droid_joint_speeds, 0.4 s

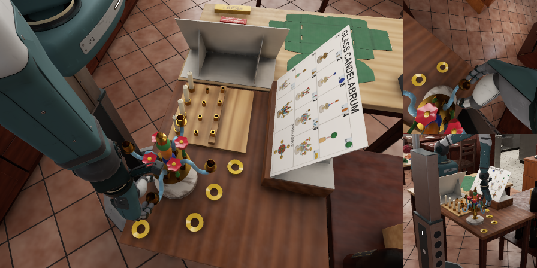R joints 53 54 128 -6 40, 280 -236 215, 7 56 -83, -2 -83 -56, 52, tips 15 14 124, 24 80 126, 6 81 126. Torso joints 936. Base. Camera 474 -380 799, -15 50 -86, 98 21 -5

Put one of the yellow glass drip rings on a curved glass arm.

[0.00, -0.03, 0.02, 0.02, 0.00, 0.44, -0.001, -0.006, 0.001, -0.002, 0.010, 0.003, 0.000, -0.012, -0.005, 0.000, 0.000, 0.000, 0.000]
